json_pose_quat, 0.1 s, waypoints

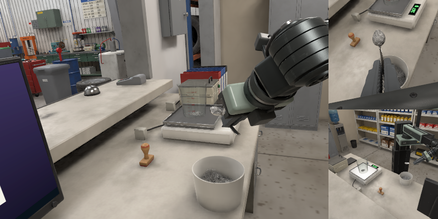R 634 -110 250, -12 -78 -61, -99 15 0, 6. Camera 939 319 450, -32 -90 -30, -93 36 -9
{"arm": {"position": [0.634, -0.110, 0.250], "rotation": [0.335, 0.586, -0.681, 0.286], "gripper": 0.006}}

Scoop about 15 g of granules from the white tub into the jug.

{"arm": {"position": [0.633, -0.111, 0.287], "rotation": [0.324, 0.589, -0.687, 0.276], "gripper": 0.000}}
